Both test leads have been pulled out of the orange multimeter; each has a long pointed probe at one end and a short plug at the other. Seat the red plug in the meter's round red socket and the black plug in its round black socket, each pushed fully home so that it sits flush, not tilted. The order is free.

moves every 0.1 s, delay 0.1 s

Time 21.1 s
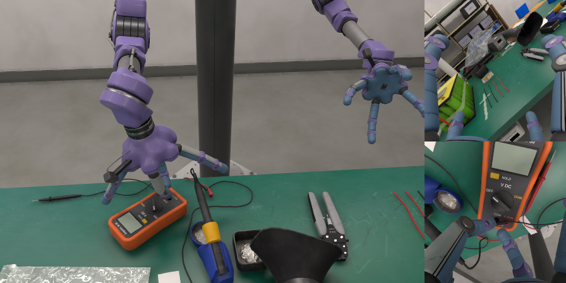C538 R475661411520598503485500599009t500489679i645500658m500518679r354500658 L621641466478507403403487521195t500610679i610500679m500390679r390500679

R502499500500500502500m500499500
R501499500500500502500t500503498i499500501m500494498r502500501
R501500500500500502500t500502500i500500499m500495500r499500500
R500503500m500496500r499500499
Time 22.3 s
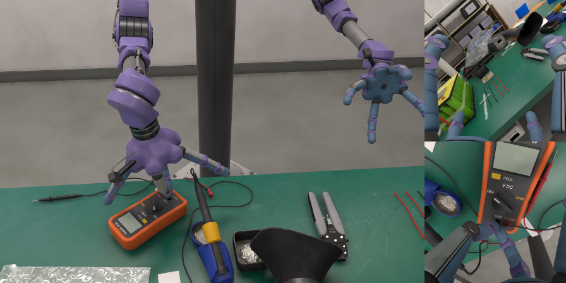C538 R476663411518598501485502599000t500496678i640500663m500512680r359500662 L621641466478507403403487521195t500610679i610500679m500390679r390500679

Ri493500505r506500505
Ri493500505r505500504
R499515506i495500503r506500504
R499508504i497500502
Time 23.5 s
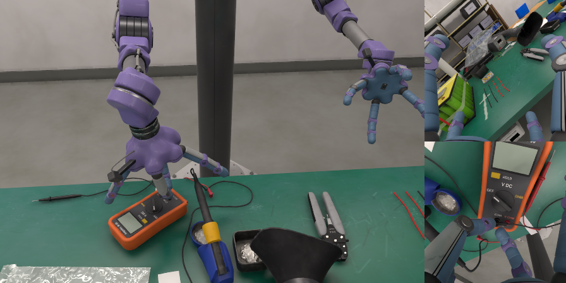C538 R475662411517599503485500599014t500483679i643500660m500517678r357500660 L621641466478507403403487521195t500610679i610500679m500390679r390500679

Rr497500497
hold
hold
R500505501
R500509502
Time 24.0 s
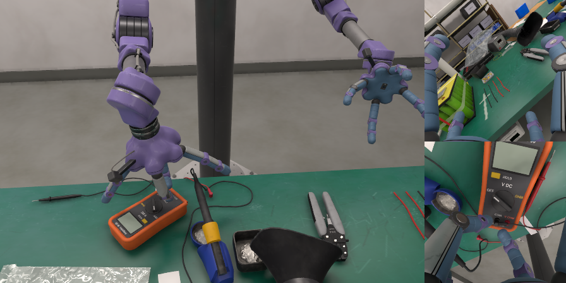C538 R476662411517599503485500599020t500480679i645500658m500520679r354500657 L621641466478507403403487521195t500610679i610500679m500390679r390500679

R498507500
R496502497
R495500497
R496500498
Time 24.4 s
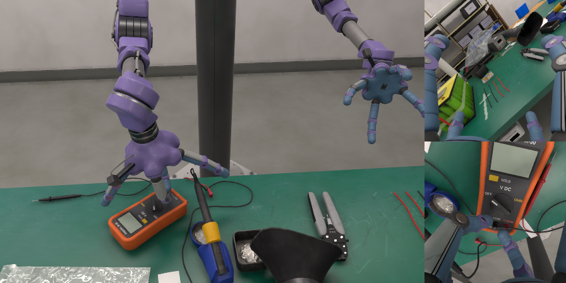C538 R474664411517598503485500599021t500480679i645500658m499520679r354500657 L621641466478507403403487521195t500610679i610500679m500390679r390500679

hold
Rm503499499
Rm504498499
hold
Rm504498499
R499501499m505497499
R498502498
R497503497
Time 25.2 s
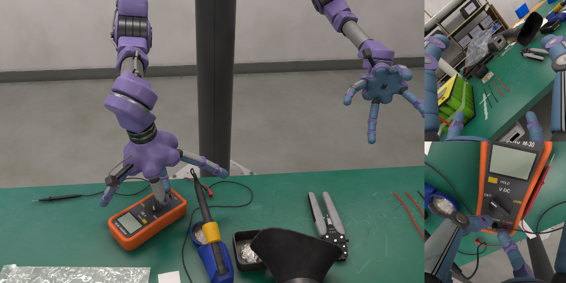C538 R474664410517598503485500599022t500480679i645500658m498521679r354500657 L621641466478507403403487521195t500610679i610500679m500390679r390500679

R496504496m506496499
R496505496m506496498
Rm508495498
Rm509493497
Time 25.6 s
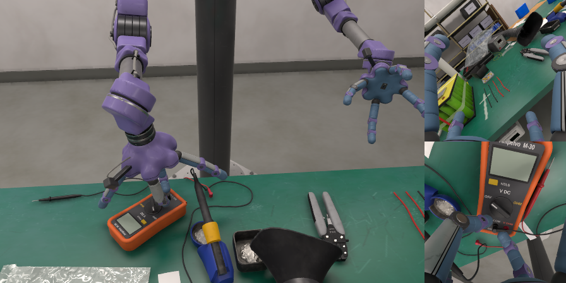C538 R473664409517598503485499599024t500480679i645500658m496524680r354500657 L621641466478507403403487521195t500610679i610500679m500390679r390500679

Rm510492497
Rm511491497
hold
R499502501m512490496
R501500502499500500500m513489496
R504500504499503498500r500500501
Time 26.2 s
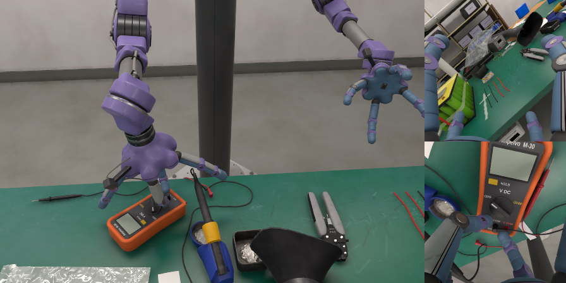C538 R473664409517598503485499599019t500480679i645500658m502519678r354500657 L621641466478507403403487521195t500610679i610500679m500390679r390500679

R504501505500506497500t500501500m501497499
R502502503500505497500t500504498i499500501m495497498r502500502
Rt500507497i493500506m493494497r505500504
Rt500509495m495491495r507500506
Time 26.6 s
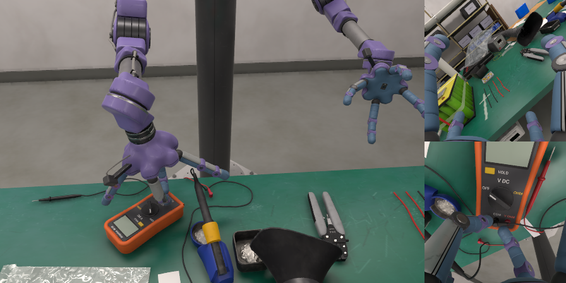C538 R475664411521598502491500600013t500481678i645500658m505514677r354500658 L621641466478507403403487521195t500610679i610500679m500390679r390500679

Ri492500506r508500506
Rt500506497i492500506r508500506
Rt500502499i492500506m500500501r508500506
Ri495500503m500500501r505500503
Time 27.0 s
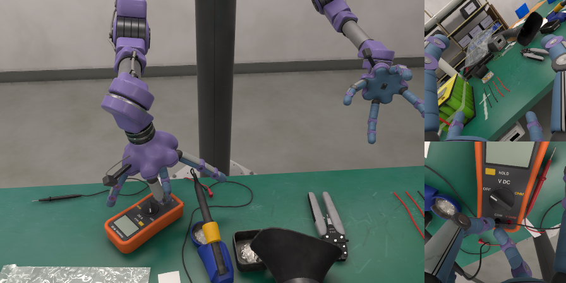C538 R475664411521598502491500600003t500486676i635500666m500509674r365500666 L621641466478507403403487521195t500610679i610500679m500390679r390500679

Rt500501500i501500499m500499500r499500499
Rt500499500i505500496m500501499r495500496
R496501499
R492501497r497500498
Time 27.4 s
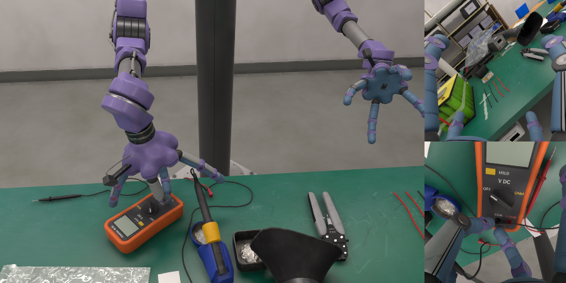C538 R475664411521598502491500600005t500485677i635500666m500510674r365500666 L621641466478507403403487521195t500610679i610500679m500390679r390500679

R493502497
R497504499
R499505500t500501500m503497499
R499506500
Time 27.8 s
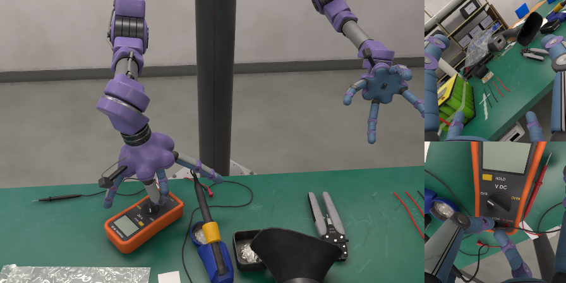C538 R473665410521598502491500600008t500484677i636500665m497512674r362500664 L621641466478507403403487521195t500610679i610500679m500390679r390500679

R499506500m504497500
Rm505497499
Rm506497499
Rt500501499m507497499
R500500500
Rm508496500
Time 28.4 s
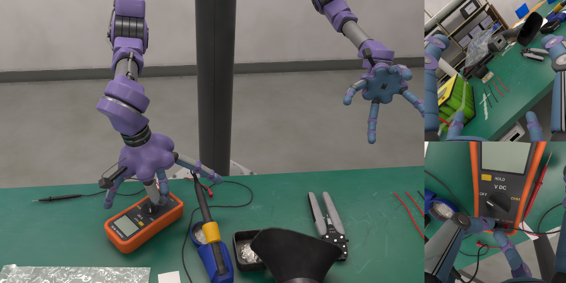C538 R473665410521598502491500600007t500485677i636500665m497511674r362500664 L621641466478507403403487521195t500610679i610500679m500390679r390500679

hold
Rm507496499
R499503499
R500500500t500502499m508496498
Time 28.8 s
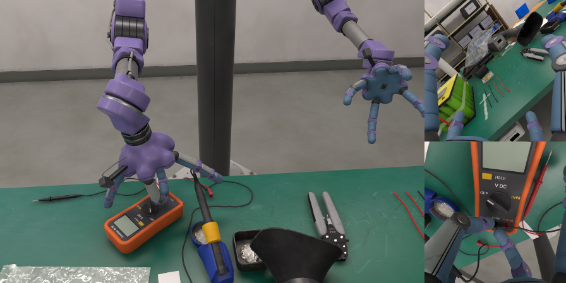C538 R473665410521598502491500600007t500485677i636500665m499511675r362500664 L621641466478507403403487521195t500610679i610500679m500390679r390500679

hold
Rm507495497
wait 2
R500500500t500503498m506495496
hold
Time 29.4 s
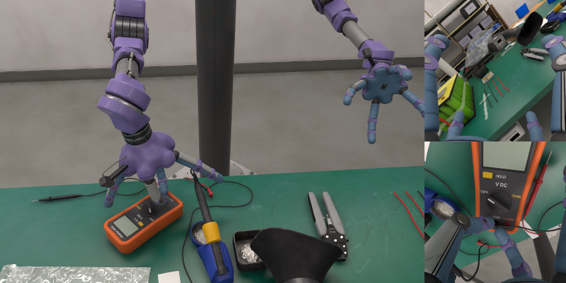C538 R473665410521598502491500600006t500485677i636500665m501511675r362500664 L621641466478507403403487521195t500610679i610500679m500390679r390500679

Rm505495496
hold
Rt500499499m503499497
Rt500498499
Rm502500497
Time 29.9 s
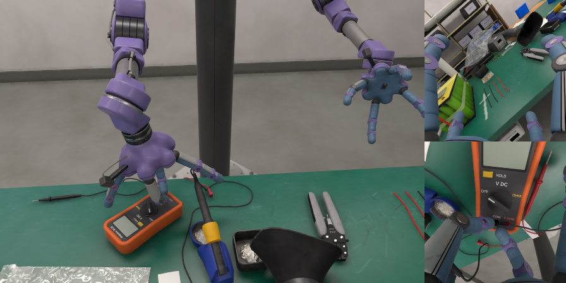C538 R473665410521598502491500600008t500483676i636500665m503511673r362500664 L621641466478507403403487521195t500610679i610500679m500390679r390500679

Rt500499500m501500499
R499502500t500499501
R498506500m500501500
R498508500m499501501
R498507500m500502502
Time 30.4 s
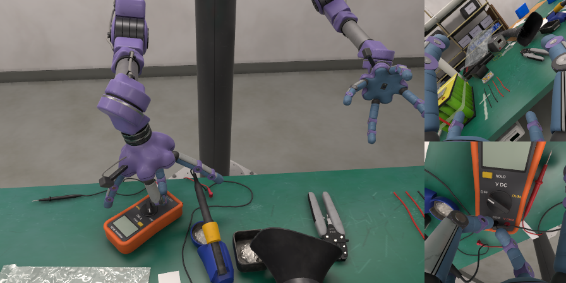C538 R473666410521598502491500600009t500482676i636500665m501511671r362500664 L621641466478507403403487521195t500610679i610500679m500390679r390500679

hold
Rm502503504
hold
Rm503503503
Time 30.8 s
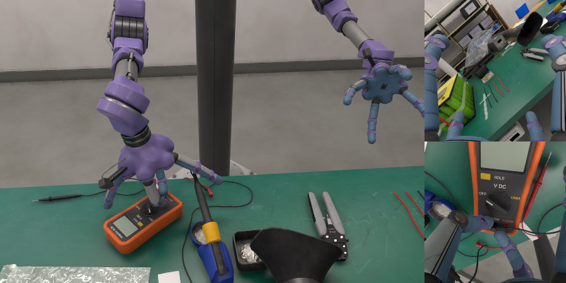C538 R473666410521598502491500600011t500482676i636500665m499513673r362500664 L621641466478507403403487521195t500610679i610500679m500390679r390500679

R500502501t500495502i504500497m503508504r497500498
R500499503t500492503i507500495m503511505r494500496
R500495503t500488504i507500495m502514505r494500495
R500493502t500489503i505500496m501514504r496500496
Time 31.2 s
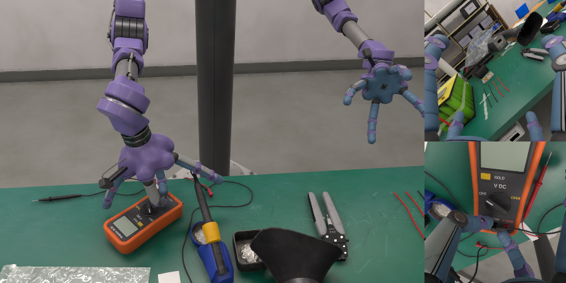C538 R473666410521598501491500600020t500480677i640500662m501519677r359500662 L621641466478507403403487521195t500610679i610500679m500390679r390500679

R501493500t500497501m499508502r496500497
Rt500502499i501500499m498500499
Rt500503499i502500498m498496498r496500496
hold
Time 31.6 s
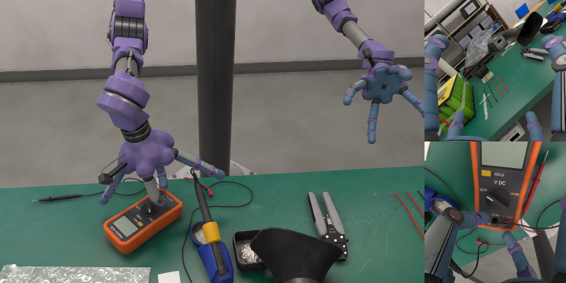C538 R473664411521598502491500600038t500472679i644500660m501530680r355500658 L621641466478507403403487521195t500610679i610500679m500390679r390500679

hold
R499500498i503500497m500499500
R498499496t500505500i502500498m500495500
R499499496
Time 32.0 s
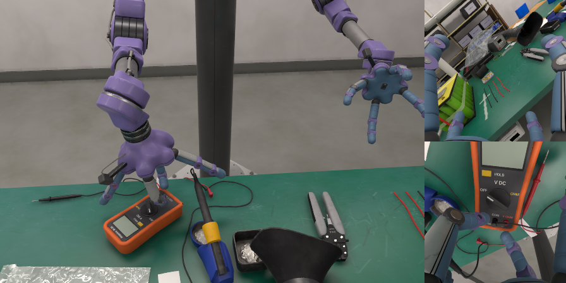C538 R472664410521598502491500600034t500473679i644500660m500527679r354500657 L621641466478507403403487521195t500610679i610500679m500390679r390500679

Rt500505500m500495500
Rt500501499m500498499
Rt500504498i502500498m500493497r503500503
Rt500501500i503500497m500498499r500500501
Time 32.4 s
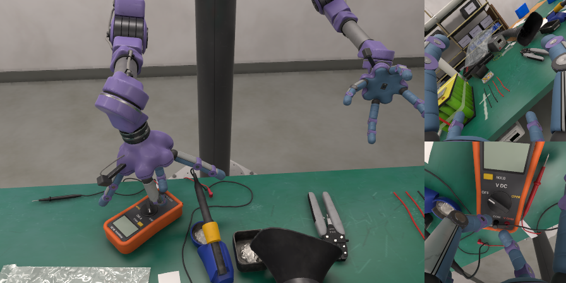C538 R472663410521598502491500600024t500479678i643500661m500522679r354500657 L621641466478507403403487521195t500610679i610500679m500390679r390500679

Rt500504499i501500499m500494498r503500503
Rt500506497i498500502m500491496r506500505
Rt500507496i494500505m500490495r510500508
Rt500498502i505500495m500503502r496500496
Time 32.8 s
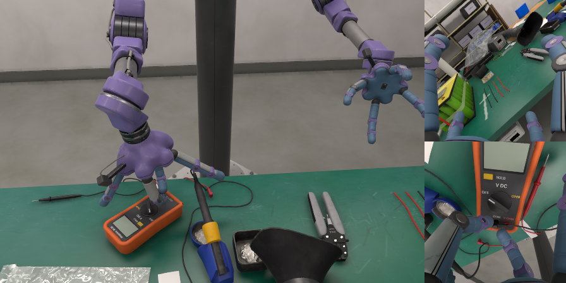C538 R472663410521598502491500600009t500485676i640500663m500513675r360500663 L621641466478507403403487521195t500610679i610500679m500390679r390500679

R499501500t500498502i504500496m500501501r494500494
R499504500t500502499i500500499m500496498r496500497
R500507500t500497502i503500497m500505503r496500496
R501508501i505500496m500507504r495500496
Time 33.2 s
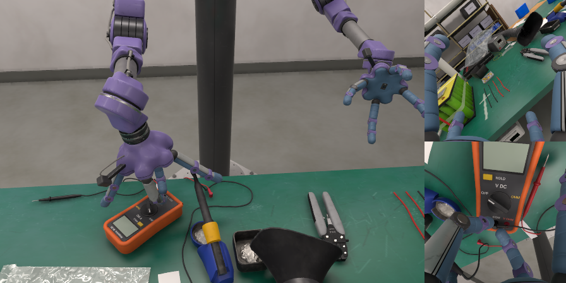C538 R472664410521598502491500600008t500485676i636500666m499513675r362500665 L621641466478507403403487521195t500610679i610500679m500390679r390500679

R500508501m501509505
R499506501i506500495r495500496
Ri505500496r495500495
Rt500497501i504500496
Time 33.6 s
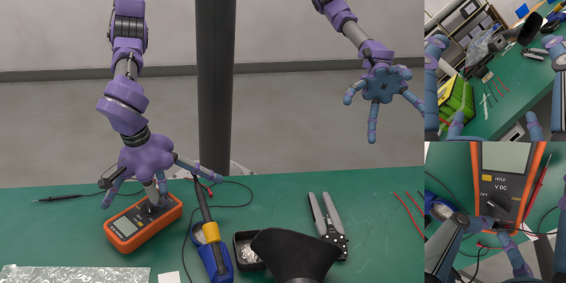C538 R472666410521598501491501600016t500482678i642500662m499518678r358500661 L621641466478507403403487521195t500610679i610500679m500390679r390500679

Rr496500496
Rt500503501m501498501r496500496
Rt500503501m501497501
Rt500504501m501496501
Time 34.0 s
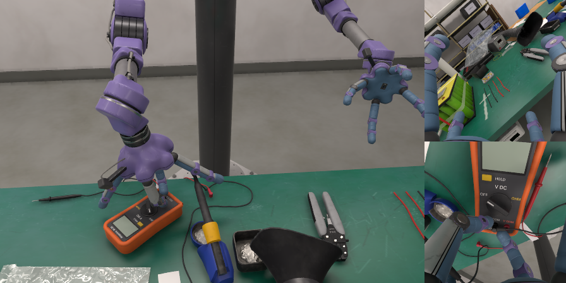C538 R472665410521598501491501600016t500483679i645500658m499518679r358500661 L621641466478507403403487521195t500610679i610500679m500390679r390500679

Rt500506500m501494500
Rt500506499m501494499
Rt500503499m501497499
Rt500507495i498500502m501489493r497500497
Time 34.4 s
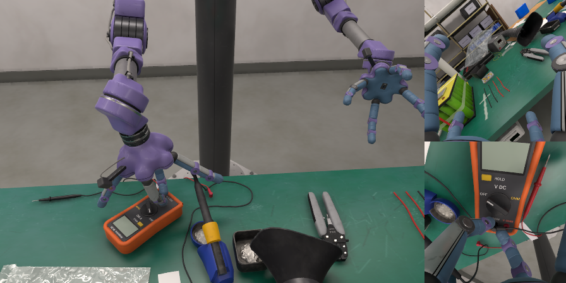C538 R472665410521598502491500600010t500486680i646500658m499516680r359500662 L621641466478507403403487521195t500610679i610500679m500390679r390500679

Rt500512492i493500506m502481488r501500500
R501506502t500516490i492500506m502475484r504500503
R503505503i492500506r505500504
R506504505i492500506m502477486r504500503
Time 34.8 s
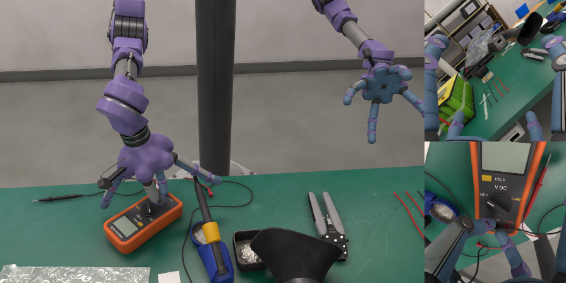C538 R472666410521598501491501600006t500488678i638500663m498514678r366500667 L621641466478507403403487521195t500610679i610500679m500390679r390500679

R510504507501500500500i492500505r503500502
R512504508i492500505
Ri492500505r501500501
R504504503i492500505
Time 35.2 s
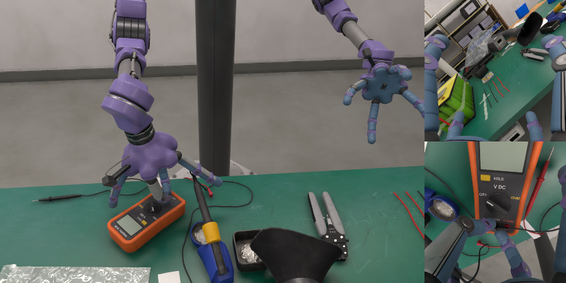C538 R475666411520598501492501600006t500488678i629500670m499513678r372500672 L621641466478507403403487521195t500610679i610500679m500390679r390500679

Ri491500505
R502504502i491500504
hold
hold
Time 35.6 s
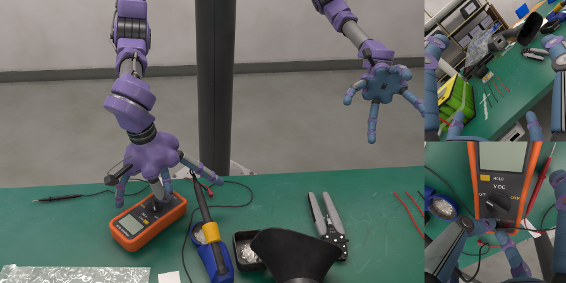C538 R475666411521598501492501600006t500488678i618500675m499513678r371500671 L621641466478507403403487521195t500610679i610500679m500390679r390500679

hold
Ri499500501
R501505502t500524484i501500500m501467475r499500499
R500506502t500532475m501456461
R499507503m502455460r501500500
R499508503i499500501r504500502
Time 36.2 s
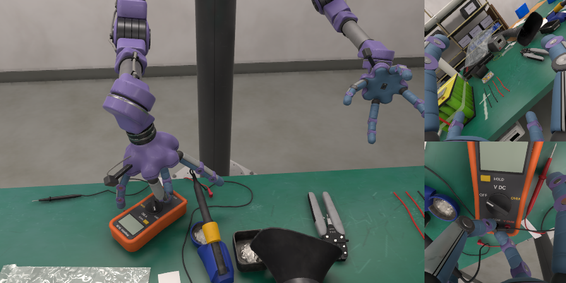C538 R475666411521598501492501600003t500490677i617500676m498513677r371500671 L621641466478507403403487521195t500610679i610500679m500390679r390500679

Rt500531476r506500503
R500508503i498500501r507500504
R500508503506499501500r506500503
R499508502511498501500r505500503
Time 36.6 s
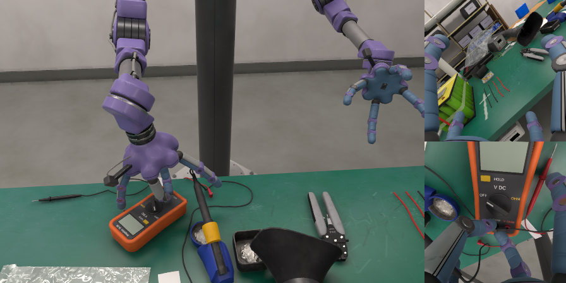C538 R475666411521598503491499600003t500490677i616500677m498513677r378500675 L621641466478507403403487521195t500610679i610500679m500390679r390500679

R499507501513497501500
R499507502512497501500m503454460r503500501
R499507503509498501500
Rt500529478m504453458
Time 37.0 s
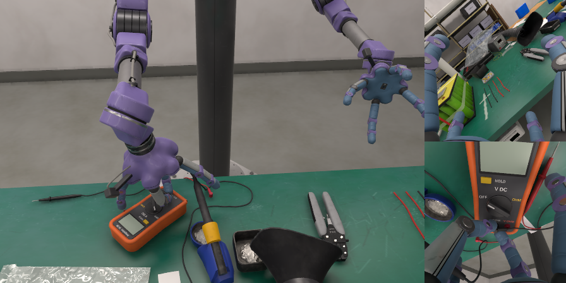C538 R475666411520597517488485598003t500491676i615500677m497514679r383500677 L621641466479507403403487520195t500610679i610500679m500390679r390500679

Rm504453457r502500501
hold
R499507504
R499507502505499501500
R499507500507499501500
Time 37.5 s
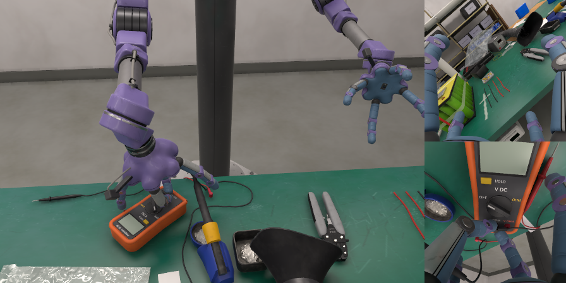C538 R475666411519596518488484598003t500491676i615500677m498514679r385500677 L621641466478507403403487521195t500610679i610500679m500390679r390500679

R499508499508498501500t499527480m504452456
R499507500508498501500
R499506501506499501500t499524482
hold
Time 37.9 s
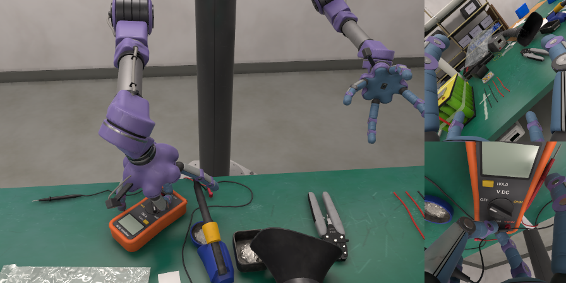C538 R475666410518594528486474596003t500494675i615500677m497516679r385500677 L621641466479507403403487520195t500610679i610500679m500390679r390500679

hold
Rt499523483m505450454
Rt499520485m505451457
R499506502498500501500t499515490i498500501m505457466r502500500
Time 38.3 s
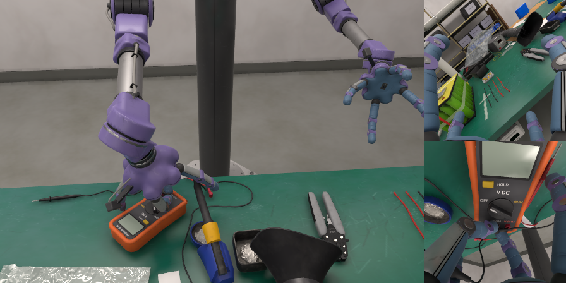C538 R475666410518594529486474595003t500494675i615500677m497516679r385500677 L621641466478507403403487521195t500610679i610500679m500390679r390500679

R499506504494501502500t499510494i497500501m506463473r503500501
R499506505493502502500t500509494i497500501m503473483r503500501
R499507505493502502500t500505497i499500500m503481489r501500500
R500507505490501504500t500504498i501500500m502484491r499500500
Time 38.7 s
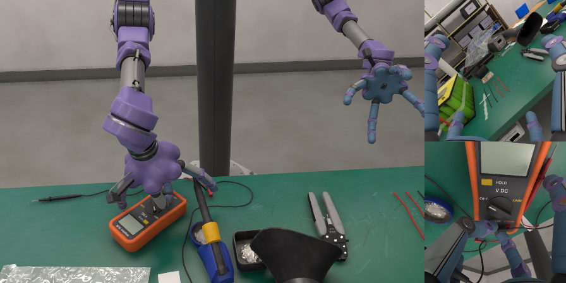C538 R475666410516597519489483598004t500493675i612500678m497516679r388500678 L621641466478507403403487521195t500610679i610500679m500390679r390500679

R501508507488501508500t500500501i499500500m503490495r501500500
R501509507488501511500i502500499r497500499
R501510506491501511500i505500498m503491496r495500498
R501511505495500508500t500502499i506500497r494500497
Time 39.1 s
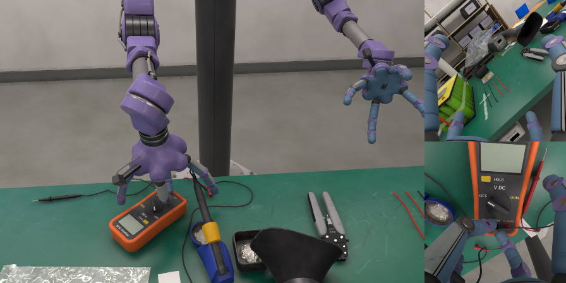C538 R475666411503600501492499600005t500489678i615500677m497514678r385500677 L621641466478507403403487521195t500610679i610500679m500390679r390500679

R500511504
Ri503500498r497500498
hold
Rt500505497i504500499m503491495r496500499
Rt500515491i506500497m503477486r494500497
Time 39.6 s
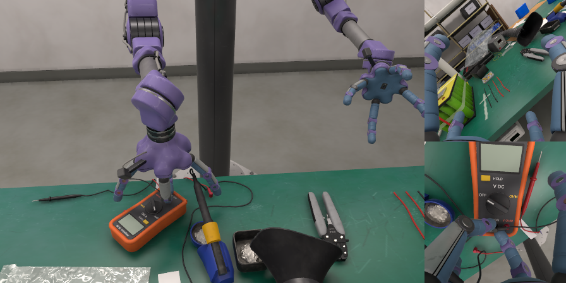C538 R475666411500600500492500600006t500489678i620500675m497514678r380500675 L621641466478507403403487521195t500610679i610500679m500390679r390500679

Rt500526482i504500498m503462471r496500498
R499510503t500532475i499500501m503455460r501500500
Ri495500503r505500503
Ri494500503r506500503
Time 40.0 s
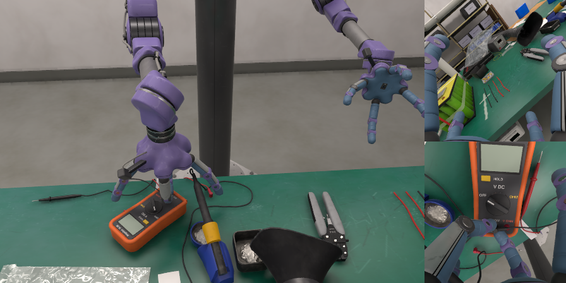C538 R475666411500600499492501600003t500490677i623500673m497512677r377500673 L621641466478507403403487521195t500610679i610500679m500390679r390500679

Ri495500502r505500503
R500507503500500506500
R502505502500500514500i498500501r503500501
R503504502499500519500
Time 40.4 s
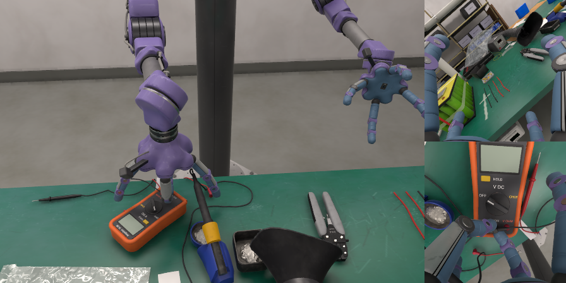C538 R475666411491600499492500600002t500490677i617500676m497512677r383500677 L621641466478507403403487521195t500610679i610500679m500390679r390500679

R503503502499500520500
R502503501499500514500
R501503501
hold
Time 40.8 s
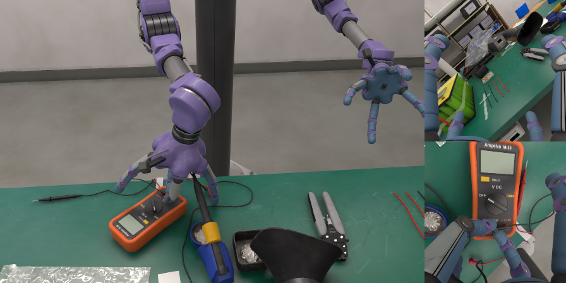C538 R476666411473596498492500600002t500490677i616500677m496512676r385500677 L621641466478507403403487521195t500610679i610500679m500390679r390500679

R499503501500500501500
R499502501
R499500501
R500498501
Ri499500500m505457462
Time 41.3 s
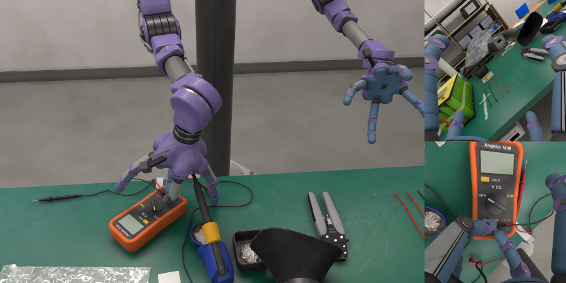C538 R476666412472596498491500600002t500490677i616500677m496512676r385500677 L621641466478507403403487521195t500610679i610500679m500390679r390500679

R500498499
hold
hold
R500498500
hold
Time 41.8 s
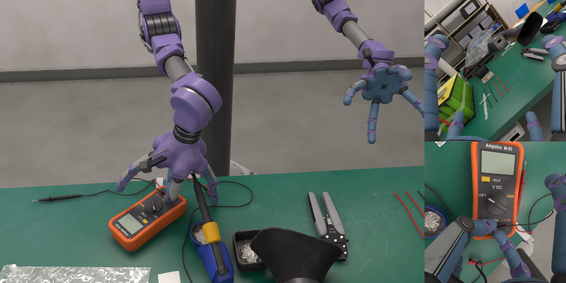C538 R476666411472596498491500600002t500490677i615500677m496512676r385500677 L621641466478507403403487521195t500610679i610500679m500390679r390500679

hold
hold
hold
hold
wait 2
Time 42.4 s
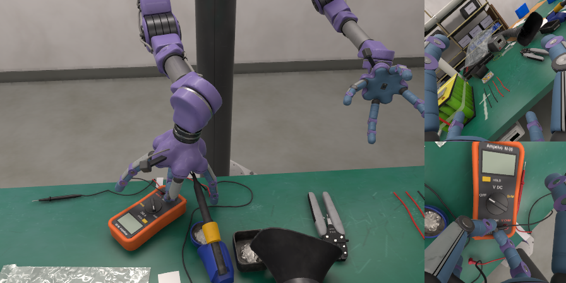C538 R476665412472596498492500600002t500490677i615500677m496512676r385500677 L621641466478507403403487521195t500610679i610500679m500390679r390500679

hold
hold
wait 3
R499501500500500493500
R498502500501500486500
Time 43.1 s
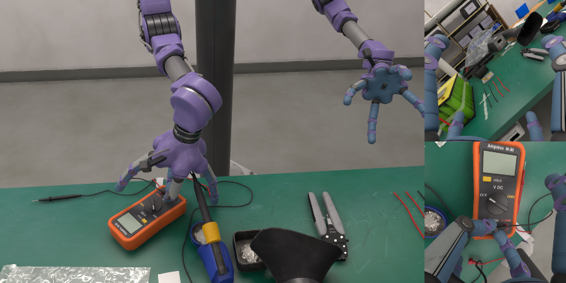C538 R476665412474596498491500600002t500490677i615500677m496512676r385500677 L621641466478507403403487521195t500610679i610500679m500390679r390500679

R496502500501500484500
R497503501501500484500
R498504502501500488500
R498506502501500493500
